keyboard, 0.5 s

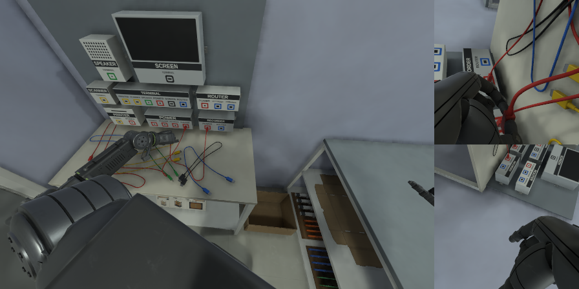R 536 344 132, 52 42 74, -82 0 57, 61, tips 13 -11 103, 13 89 104, 5 37 63, -9 34 56, -18 33 50. L -236 554 492, -14 77 62, -98 0 -22, 2, tips 16 -28 90, 17 -48 91, 6 -38 53, -8 -36 47, -18 -35 42. Base. Head 30 50. Camera 1497, 0 76 65, 100 0 0

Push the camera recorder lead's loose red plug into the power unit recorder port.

R> w1 x1 L> a13 f26 w92 i1 e14 x2 thumb 2 -10 -8 index 3 9 -8
